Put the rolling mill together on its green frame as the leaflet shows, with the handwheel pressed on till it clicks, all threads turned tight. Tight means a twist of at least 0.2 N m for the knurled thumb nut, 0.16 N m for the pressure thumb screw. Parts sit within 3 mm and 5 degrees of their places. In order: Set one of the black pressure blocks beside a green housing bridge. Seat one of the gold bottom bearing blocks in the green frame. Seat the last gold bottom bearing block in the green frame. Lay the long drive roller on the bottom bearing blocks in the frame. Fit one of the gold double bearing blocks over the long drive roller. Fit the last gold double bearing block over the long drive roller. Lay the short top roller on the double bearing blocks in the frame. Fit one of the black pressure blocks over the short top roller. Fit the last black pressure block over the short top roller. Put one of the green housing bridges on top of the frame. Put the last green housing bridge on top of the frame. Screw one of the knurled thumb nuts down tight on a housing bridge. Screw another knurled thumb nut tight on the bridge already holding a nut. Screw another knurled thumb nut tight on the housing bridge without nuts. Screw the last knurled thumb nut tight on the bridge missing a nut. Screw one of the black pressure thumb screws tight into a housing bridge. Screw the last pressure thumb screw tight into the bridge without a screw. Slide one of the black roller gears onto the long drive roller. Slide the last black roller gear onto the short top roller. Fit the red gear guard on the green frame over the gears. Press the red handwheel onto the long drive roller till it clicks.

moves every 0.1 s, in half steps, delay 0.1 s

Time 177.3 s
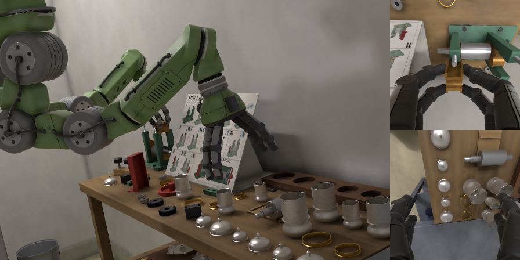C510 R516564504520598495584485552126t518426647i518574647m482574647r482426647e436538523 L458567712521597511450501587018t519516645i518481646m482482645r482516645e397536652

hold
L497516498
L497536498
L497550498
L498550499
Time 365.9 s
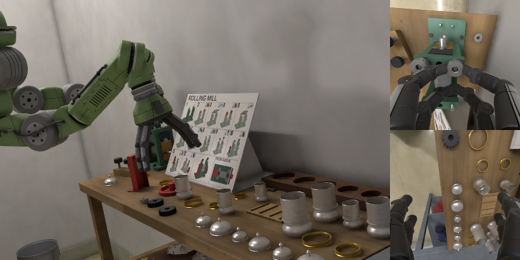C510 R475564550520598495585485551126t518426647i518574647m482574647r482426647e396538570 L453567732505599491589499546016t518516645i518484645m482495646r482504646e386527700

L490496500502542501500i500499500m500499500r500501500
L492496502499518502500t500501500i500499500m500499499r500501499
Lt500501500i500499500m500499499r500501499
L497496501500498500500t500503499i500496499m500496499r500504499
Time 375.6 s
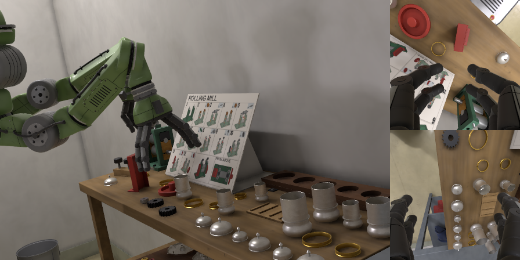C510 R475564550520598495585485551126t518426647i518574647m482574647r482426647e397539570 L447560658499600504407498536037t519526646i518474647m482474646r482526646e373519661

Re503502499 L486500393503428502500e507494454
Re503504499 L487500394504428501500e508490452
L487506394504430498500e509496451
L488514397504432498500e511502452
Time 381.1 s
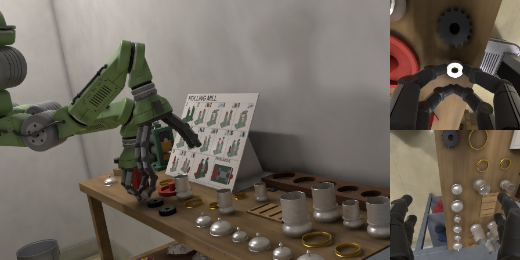C510 R475564550520598495585485551126t518426647i518574647m482574647r482426647e396539571 L442602612494599508422500438016t519515645i518483646m482494645r482503646e376536639

L497462501
L497476501
hold
hold
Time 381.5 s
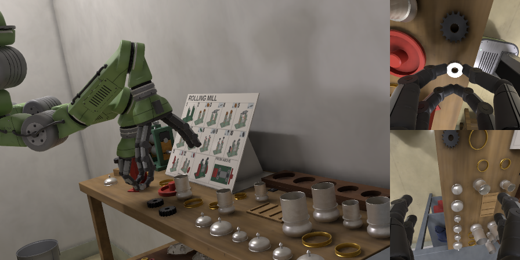C510 R475564550520598495585485551126t518426647i518574647m482574647r482426647e396539571 L442595612494599508422500438016t519515645i518483646m482494645r482503646e375532639

L499498502
L497494501e503486499
L497480501e503480499
L497464501e503480499
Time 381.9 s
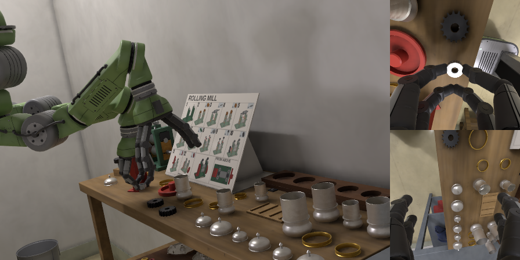C510 R475564550520598495585485551126t518426647i518574647m482574647r482426647e396538571 L442594612493599508422500438016t519515645i518483646m482494645r482503646e376531639

L497446501e503478499
L497430501
L497422501e506468499
L497426501e507468497
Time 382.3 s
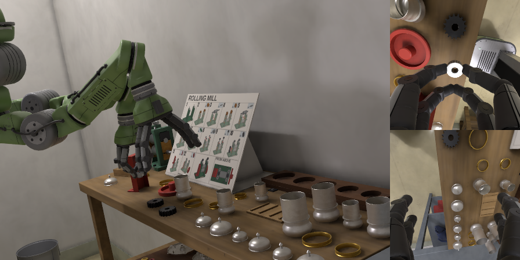C510 R475564550520598495585485551126t518426647i518574647m482574647r482426647e396538571 L442584612494599508422500438016t519515645i518483646m482494645r482503646e375526639

L499438502
L497454501
L496476502
L497490501
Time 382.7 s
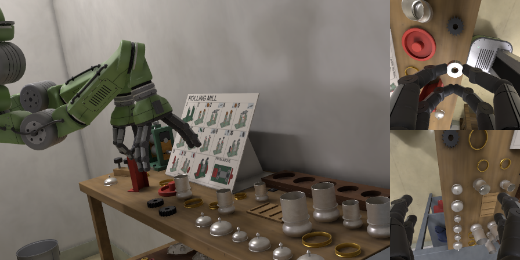C510 R475564550520598495585485551126t518426647i518574647m482574647r482426647e396538571 L442571612494599508422500438016t519515645i518483646m482494645r482503646e376519638

hold
hold
B500501500
B503509501
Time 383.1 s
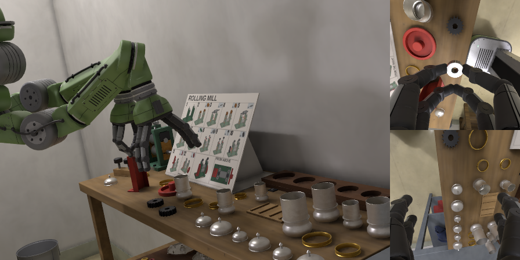C510 R475564550520598495585485551126t518426647i518574647m482574647r482426647e396538571 L443570612494599508422500438016t519515645i518483646m482494645r482503646e376518638

L496498502 B508523501
B512537502
B515547503
B516550504
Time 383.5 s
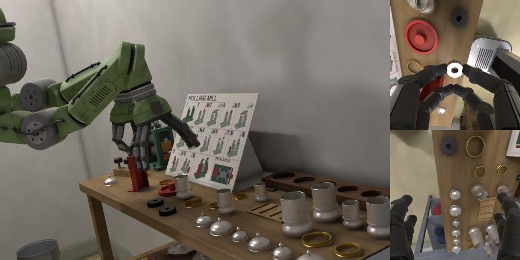C510 R474564557520598495585485551126t518426647i518574647m482574647r482426647e394538580 L441570620493599509422501438016t519515645i518483646m482494645r482503646e374519648

B515545503
B511533502
B506518501
hold
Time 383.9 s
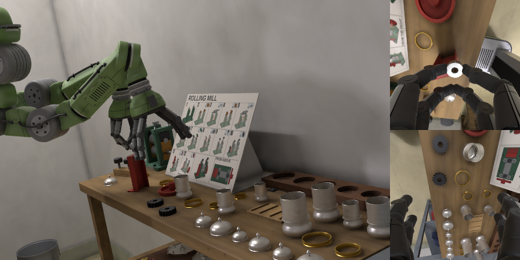C510 R469563582520598494584486552126t518426647i518574647m482574647r482426647e390538600 L436569645494600507423500437016t519515645i518483646m482494645r482503646e370518667

hold
hold
hold
hold
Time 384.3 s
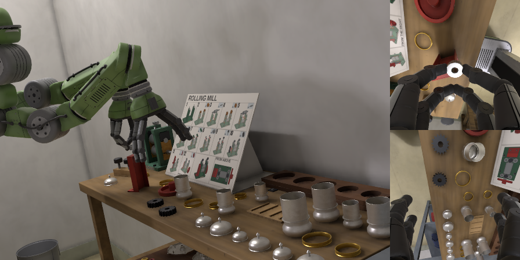C510 R470564579520598495584485552126t518426647i518574647m482574647r482426647e390538601 L436570642493599509422500437016t519515645i518483646m482494645r482503646e369518668

hold
hold
hold
hold
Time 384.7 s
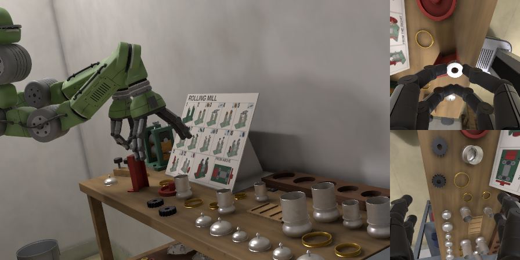C510 R469564582520598495584486552126t518426647i518574647m482574647r482426647e390538601 L436570644493599508423500437016t519515645i518483646m482494645r482503646e369518669

L498498503500498500500
L500494524498488499500
L505490549498474499500e504500522
L511488573498460499500e506500533
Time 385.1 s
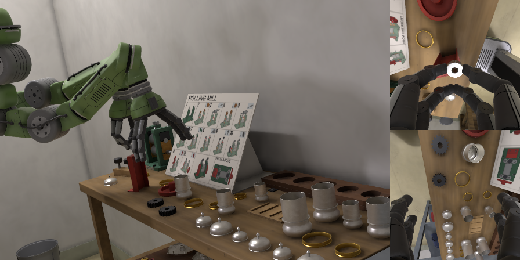C510 R469564581520598495584485552126t518426647i518574647m482574647r482426647e390538601 L436569645493599508425500434016t519515645i518483646m482494645r482503646e369518670

L517486589499450497500e509496540
L518482597501444498500e510490546
L517482599500442500500e515492546
L519482600500442500500e516490547
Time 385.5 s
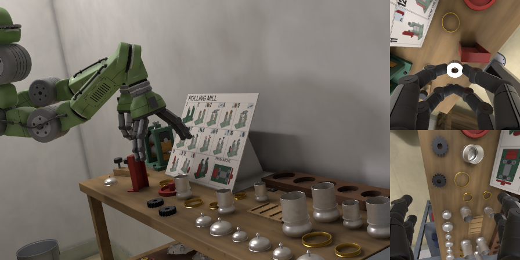C510 R469564581520598495584486552126t518426647i518574647m482574647r482426647e390538601 L440566663492600504452500412016t519515645i518483646m482494645r482503646e371517678

Re503502499 L518482602500442500500e519482547
L518480602500442500500e521484548
L517482599502442501500e523486547
L517482596502444501500
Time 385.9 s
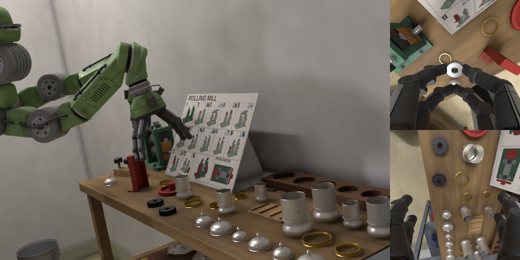C510 R469564581520598495584485552126t518426647i518574647m482574647r482426647e390538601 L445563685491600500494499400016t519515645i518483646m482494645r482503646e374515689

L515484588502450501500e524482543
L509490564502462501500e519492532
L503498541502476501500
L501510520
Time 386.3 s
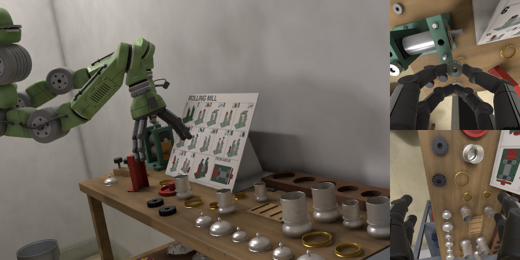C510 R469564581520598495584485552126t518426647i518574647m482574647r482426647e390538601 L449560703489599497531500405016t519515645i518483646m482494645r482503646e379511698

L498518506501498498500
L496514499
hold
hold
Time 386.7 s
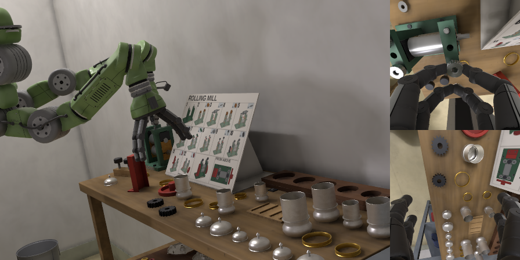C510 R469564581520598495584485552126t518426647i518574647m482574647r482426647e390538601 L449563705489599497535501406016t519515645i518483646m482494645r482503646e379513699

hold
L497500505
L494502508
hold
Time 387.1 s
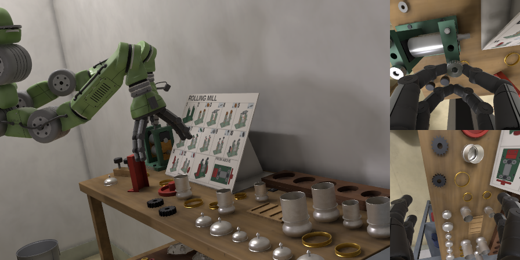C510 R469564581520598495584485552126t518426647i518574647m482574647r482426647e390538601 L449563706490599497535501406016t519515645i518483646m482494645r482503646e379513699

hold
hold
L496502502499500497500
L498506503
L496508502
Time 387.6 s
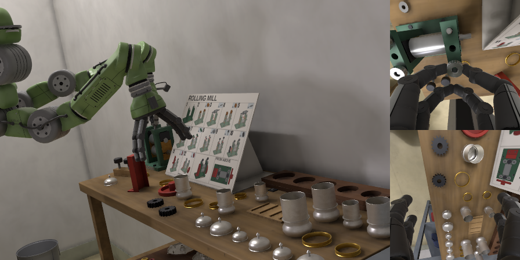C510 R469564581520598495584485552126t518426647i518574647m482574647r482426647e390538601 L449564706490599497535500406016t519515645i518483646m482494645r482503646e379514699

L497508501
hold
hold
hold
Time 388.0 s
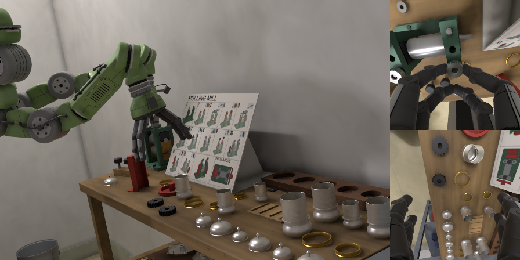C510 R469564581520598495584485552126t518426647i518574647m482574647r482426647e390538601 L449566706491599497535500406016t518515645i518483646m482494645r482503646e379515699

L495498507500524500500
L495498511500552500500
L497498515500580500500
L499498516500600500500
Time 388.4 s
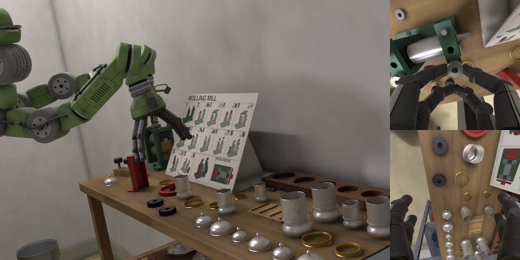C510 R469564581520598495584485552126t518426647i518574647m482574647r482426647e390538601 L448566707490599498517500402016t519516645i518483646m482494645r482503646e379516699

L502498518500610500500e505512496
L505498518500614500500e501506496
L507498514500614500500e498508496
L511498512500614500500
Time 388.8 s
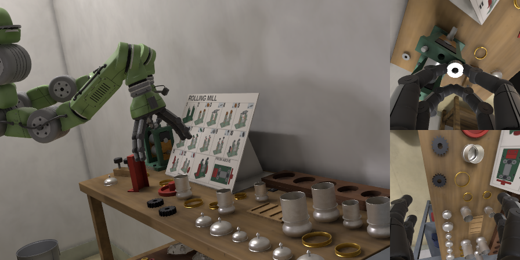C510 R469564581520598495584485552126t518426647i518574647m482574647r482426647e390538601 L449566710492599506443500418016t519516645i518484646m482494645r482503646e379519699

L513498509500612500500
L513498506501612498500
L513498502501612498500
L513498499500612500500
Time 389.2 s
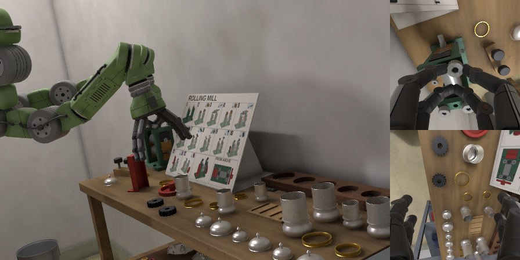C510 R469564581520598495584485552126t518426647i518574647m482574647r482426647e390538601 L452566712499599510401500487016t519516645i518484646m482494645r482503646e379525698

L512498496500612500500
L512498493500612500500
L508498491500612500500
L505498489500612500500
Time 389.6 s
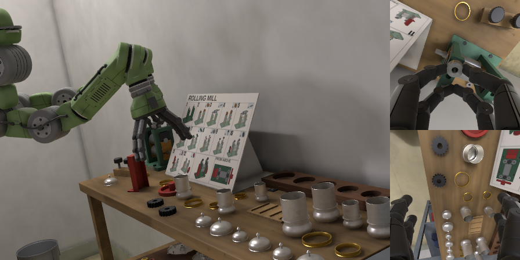C510 R469564581520598495584485552126t518426647i518574647m482574647r482426647e390538601 L456566711507599508424500565016t519516645i518483646m482494645r482503646e379530699

L502498487500612500500
L500498486500612500500
L497498486500612500500
Re503502499 L493498486500612500500e501490506
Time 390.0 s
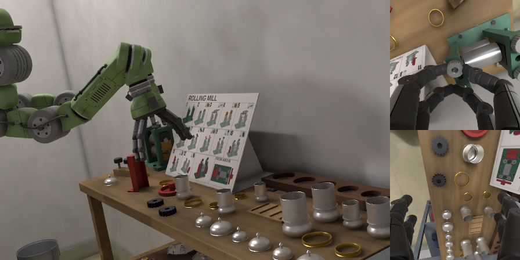C510 R469564581520598495584485552126t518426647i518574647m482574647r482426647e390538601 L457566708510599500498500600016t519515645i518483646m482494645r482503646e380533700

L489498488500612500500
L487498491500612500500
L486498493500612500500
L483498496500612500500
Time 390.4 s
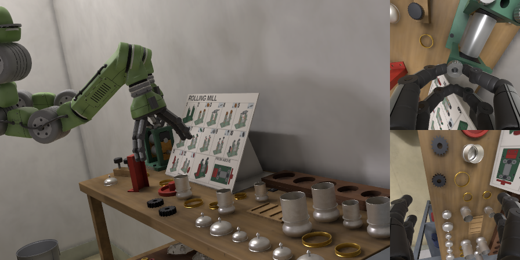C510 R469564581520598495584485552126t518426647i518574647m482574647r482426647e390538601 L456566705507599493573500569016t519515645i518483646m482494645r482503646e380532700

L481498499500612500500
L482498502500608500500t500475487i500537478m500535475r500465473
L483498503500590500500t500491497i500514495m500514494r500486493
L487498505500566500500t500501500i500500501m500500501r500500501
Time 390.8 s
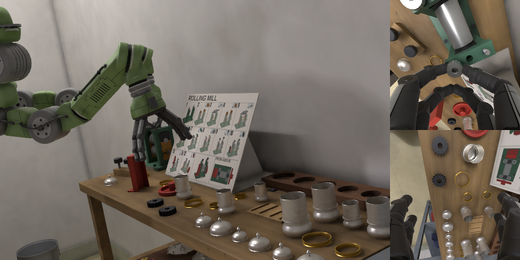C510 R469564581520598495584485552126t518426647i518574647m482574647r482426647e390538601 L453566704499599489600500493016t518515645i518483646m482494645r482503646e381530701

L492498504500538500500t500501500i500499500m500499500r500501500
Lt500501499i500499499m500499499r500501499
L496496502t500501500i500498500m500499499r500501499
L497494501500494500500t500505500i500495500m500494500r500506500
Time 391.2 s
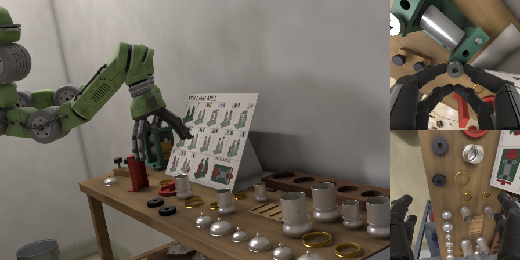C510 R469564581520598495584485552126t518426647i518574647m482574647r482426647e390538601 L451566704496599490593500462022t518519646i518481646m482491646r482505647e381528701

L501494498500474500500t500510500i500492500m500486500r500515500
L504496498500450500500t500508500i500494500r500517500
L506496499500420500500t500503500i500498500m500491500
L509498501500398500500t500498500i500502500
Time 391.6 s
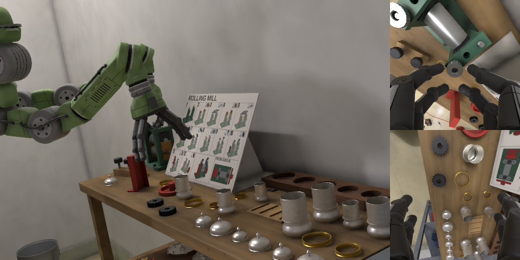C510 R469564581520598495584485552126t518426647i518574647m482574647r482426647e390538601 L452565704498599490598500480037t518527646i518474646m482481646r482517646e381527701

L511500505500390500500t500496501m500498501
L512498508500390500500
L509498508501390498500
L506498509501388498500
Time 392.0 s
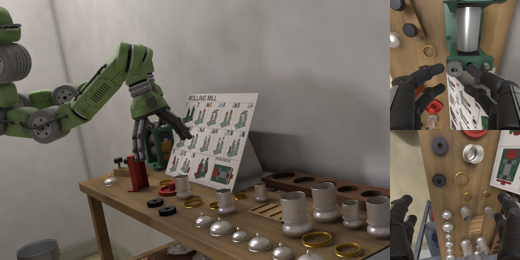C510 R469564581520598495584485552126t518426647i518574647m482574647r482426647e390538601 L455565705505599491583501556032t518524647i518476646m482476647r482524646e379526701

L504498512500388500500
L502498516500388500500
L499498516500390500500
L496498517500388500500
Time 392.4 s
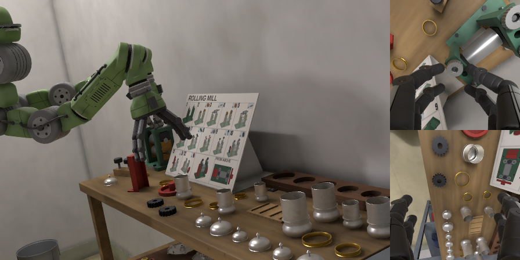C510 R469564581520598495584485552126t518426647i518574647m482574647r482426647e390538601 L457565708510599498514500599032t518524647i518476646m482476647r482524646e377524700

L492500516500388500500
L488498514501388498500
L486498510500388500500
L484498509500390500500e506480499
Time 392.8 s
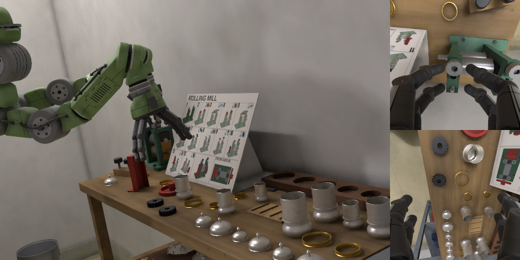C510 R469564581520598495584485552126t518426647i518574647m482574647r482426647e390538601 L456565711508599506436500577032t518524647i518476646m482476647r482524646e376520699

L484498506500390500500e508488498
L483498503500388500500e512494501
L483498500500388500500e512496501
L482500498500388500500e509496501
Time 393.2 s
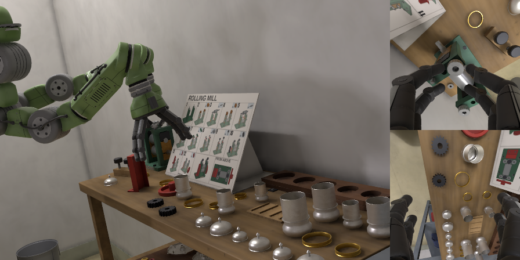C510 R469564581520598495584485552126t518426647i518574647m482574647r482426647e390538601 L453565712500599510400500504032t518524647i518476646m482476647r482524646e377517698

L482498495500388500500e509494501
Re503502499 L483498493500388500500e508492503
L485500490500388500500e508492503
L489498488500388500500e508492503
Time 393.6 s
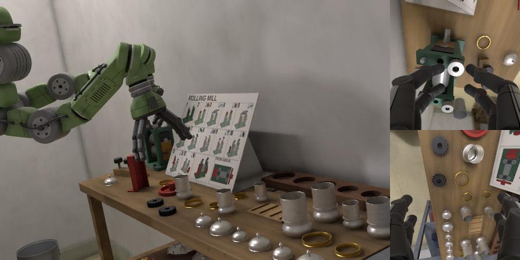C510 R469564581520598495584485552126t518426647i518574647m482574647r482426647e390539601 L450565711493599507430500429032t518524647i518476646m482476647r482524646e378516699

L493498486500386500500e507496505
L495498487500390500500
L498498489500410500500e502494504
L498498492500434500500t500497500i500502501m500504500r500498501e503500502
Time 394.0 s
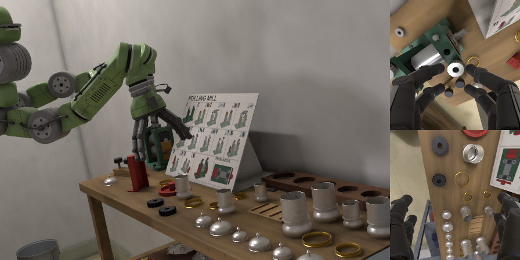C510 R469564581520598495584485552126t518426647i518574647m482574647r482426647e390539601 L448565708490599499505500400032t518524647i518476646m482476647r482524646e379514699

L498500496500464500500t500495500i500504501m500506500r500496501
L497500501t500495500i500505500m500506500r500495500
Lt500495500i500506500m500506500r500494500
L497502501t500499500i500506500m500506500r500494500
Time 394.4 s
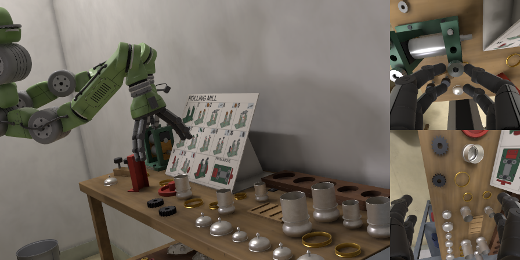C510 R469564581520598495584486552126t518426647i518574647m482574647r482426647e390539601 L449565707490599496535500406025t518520647i518479647m482481647r482521647e379514700

L496502502500502500500i500506500m500506500r500494500
Li500500499m500506499r500494499
L497500501500502500500m500506499r500494499
Lm500506500r500495500
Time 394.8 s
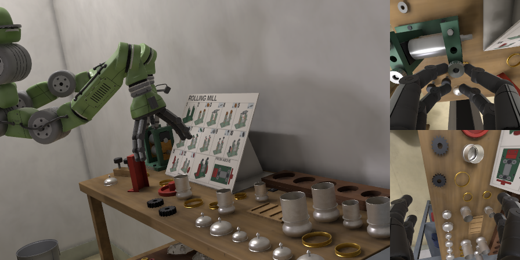C510 R469564581520598495584485552126t518426647i518574647m482574647r482426647e390539601 L449566707490599497535500406022t518520647i518482647m482488647r482514647e379514700

L497500501r500496500
Lm500505500r500496500
L494500501500502500500r500495500
Lt500492497i500509497m500509495r500492496
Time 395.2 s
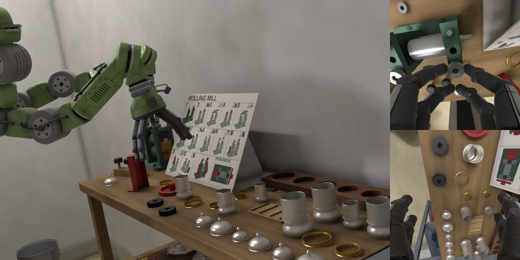C510 R469564581520598495584485552126t518426647i518574647m482574647r482426647e390539601 L449566707490599497534500406023t518520647i518481646m482493647r482509647e379514700

Lt500481492i500524490m500524486r500477487
L497498501t500478490i500529486m500528482r500473483
hold
Lt500482492i500524489m500523486r500477487
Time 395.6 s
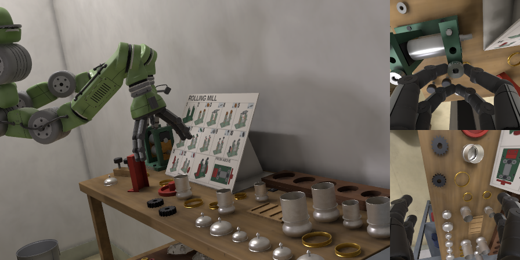C510 R469564581520598495584485552126t518426647i518574647m482574647r482426647e390539601 L449566707490599497533500406018t519517646i518483646m482496646r482506646e379514700

Lt500483493i500522490m500522487r500478488
hold
L496496502
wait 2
Re498494499 L494496505501524498500
L494496508500552500500
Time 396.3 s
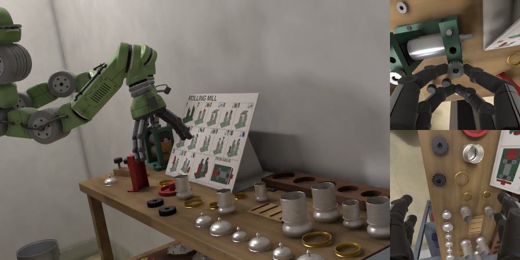C510 R469564581520598495584485552126t518426647i518574647m482574647r482426647e390539601 L449566707490599497531500405018t519518646i518484646m482496646r482506646e379514700

L494496513500580500500t500479490i500527486m500527483r500474484
L497496515498600499500t500476488i500532483m500531479r500469480
L499496516500610500500t500472486i500536479m500535475r500466476e502520497
L502496516501614498500t499470483i500540475m500538470r500462471e499512497
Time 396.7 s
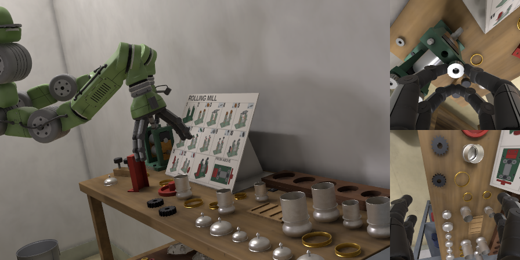C510 R469564581520598495584485552126t518426647i518574647m482574647r482426647e390538601 L449566709490599503469500405017t519517646i518484646m482496645r482506645e379518699

L505496513500614500500t499467481i500543471m500541466r500459467e496506495
L507496512500612500500t499466479i500545468m500542463r500457464
L509496508500612500500t500466480i500545469
L510496507500612500500
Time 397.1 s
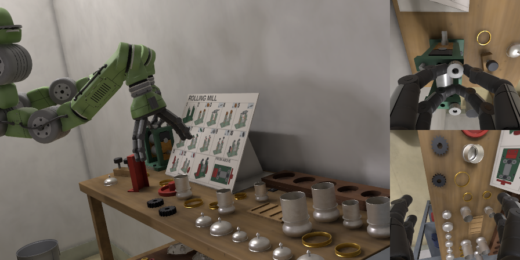C510 R469564581520598495584485552126t518426647i518574647m482574647r482426647e390538601 L451566712495599510408500460017t518516646i518484645m482497645r482506645e379521698

L512496503498612499500
L512496501498614499500
L509496497500614500500
L509496494500612500500
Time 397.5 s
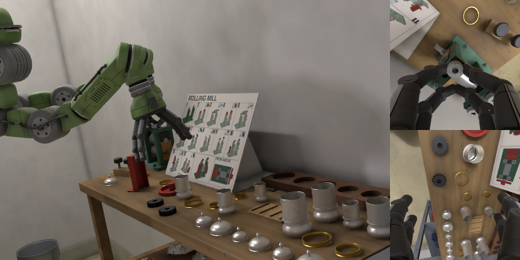C510 R469564581520598495584485552126t518426647i518574647m482574647r482426647e390538601 L454566712504599509409500542016t519516646i518483645m482497645r482506645e379528699

L506496492498612499500
L504496491498614499500
L501496488500614500500
L499496487500612500500
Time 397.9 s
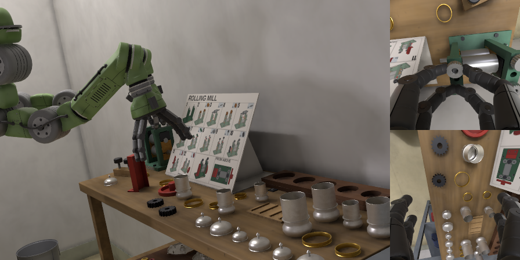C510 R469564581520598495584485552126t518426647i518574647m482574647r482426647e390538601 L457566709510599503470500595016t518516646i518483646m482497645r482506645e379532699

L496496488500612500500
Re503502499 L492496487500614500500e502490504
L489496488500614500500
L487496491500614500500
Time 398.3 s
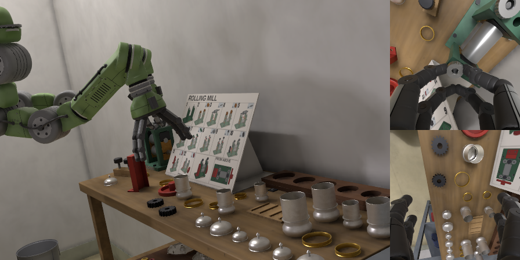C510 R469564581520598495584485552126t518426647i518574647m482574647r482426647e390538601 L456566706509599495551500586016t518516646i518483646m482497645r482506645e379533700

L483496493500612500500
L482496495500612500500t500468481i500546468r500458465
L481496499500612500500
L480496501500610500500t500474487i500537478m500534475r500466476
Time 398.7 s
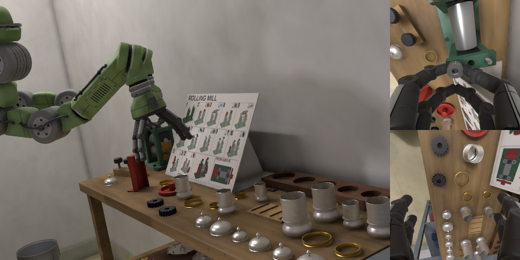C510 R469564581520598495584485552126t518426647i518574647m482574647r482426647e390538601 L453566704502599490598500519016t518516646i518484646m482497645r482506645e380532701

L483496503500590500500t500491497i500514495m500513494r500487494
L487496505500566500500t500501500i500500501m500499500r500500501
L491496503500538500500i500499500r500501500
L494496501t500500499i500498499m500499499r500501499
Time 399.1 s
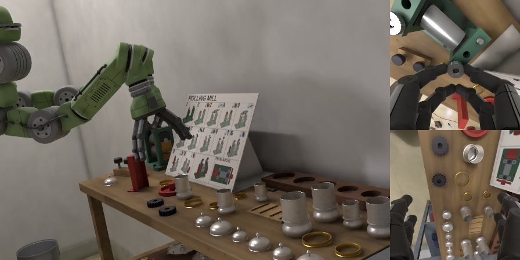C510 R469564581520598495584485552126t518426647i518574647m482574647r482426647e390538601 L451566704496599490592500460021t518519647i518483646m482495646r482507646e380529701

L497496501t500500499i500498499m500499499r500502499
L497494501500494500500t500504499i500494500m500494500r500507500
L498494499500474500500t500509500i500492501m500485501r500514501
L502496497500450500500i500494501m500484501r500513501
